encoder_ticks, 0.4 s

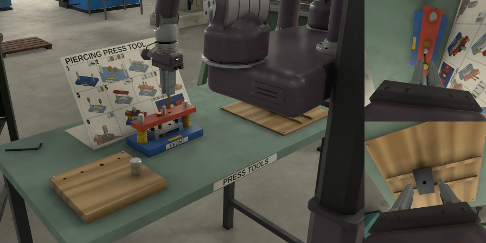R joints 37 47 46 81 4 7 56, 332 -394 42, 0 1 -100, 99 -12 0, 64. L joints -23 44 33 72 0 31 -70, 467 16 140, -1 0 -100, 100 -5 -1, 14. Torso joints 889. Base. Camera -466 813 594, 67 -61 -42, -68 -73 -2
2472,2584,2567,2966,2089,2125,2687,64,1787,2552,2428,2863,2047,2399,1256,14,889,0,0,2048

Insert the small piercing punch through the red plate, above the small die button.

2472,2584,2567,2966,2089,2125,2687,64,1790,2553,2442,2870,2053,2366,1248,0,889,0,0,2048
